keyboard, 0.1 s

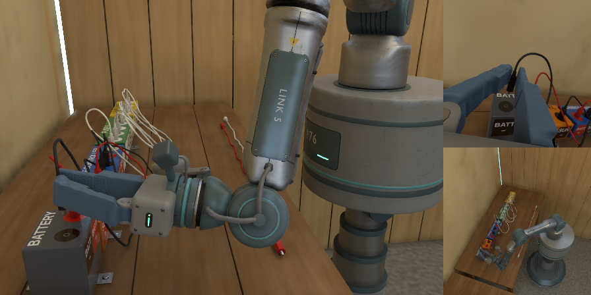R -202 212 458, -99 -13 8, 7 4 100, 11. Base. Camera 1160, 0 34 94, 100 0 0

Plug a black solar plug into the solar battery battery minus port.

> a1 x11
